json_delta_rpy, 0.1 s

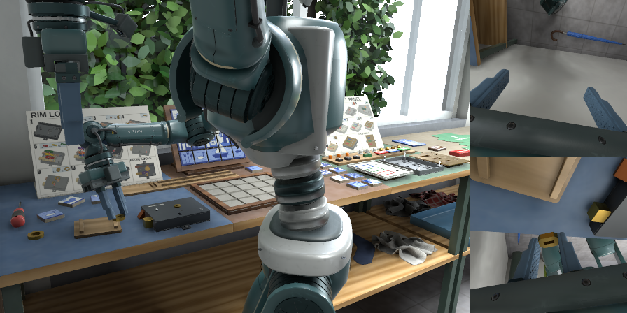R 421 -68 69, -40 16 -90, -36 -93 -1, 27. L 252 299 359, -1 -1 -100, -64 76 0, 110. Base. Camera -84 737 452, 24 -94 -25, -97 -25 2

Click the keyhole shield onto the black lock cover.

{"right": {"position": {"x": -11.2, "y": -10.7, "z": -0.9}, "rotation": {"roll": 0.0, "pitch": -0.1, "yaw": 6.3}, "grip": 0.00}}
